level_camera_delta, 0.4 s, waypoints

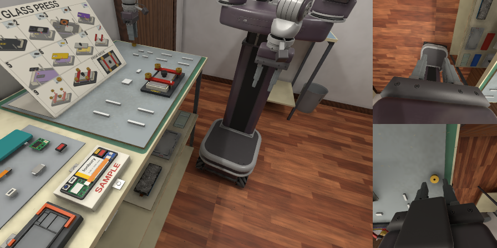R -271 350 1068, -1 100 0, 17 0 99, 39. L 273 306 541, 0 100 1, -90 -1 44, 40. Base. Camera 1253, 4 68 73, 100 -6 0

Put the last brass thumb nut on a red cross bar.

R500545499500500501500 L500500500 B500500500
